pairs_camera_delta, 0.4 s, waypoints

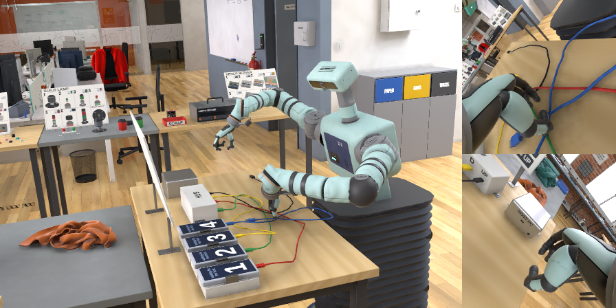R -30 -14 2078, 6 96 28, -96 13 -25, 14, tips 14 21 90, 14 58 91, 6 36 62. L 150 217 1672, 5 96 28, 2 28 -96, 10, tips 14 -23 90, 15 -55 92, 5 -37 60. Base. Camera 696, -5 -96 -28

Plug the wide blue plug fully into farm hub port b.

R: position x=+0 y=+0 z=+0 grip=-1 thumb thumb_x=+0 thumb_y=+0 thumb_z=+0 index index_x=+0 index_y=+0 index_z=+0 middle middle_x=+0 middle_y=+0 middle_z=+0 | L: position x=-1 y=-2 z=+0 grip=+6 thumb thumb_x=+0 thumb_y=+5 thumb_z=+0 index index_x=-1 index_y=-5 index_z=+0 middle middle_x=+0 middle_y=+1 middle_z=+2 | base forward=+0 left=+0 turn_left=+0.0
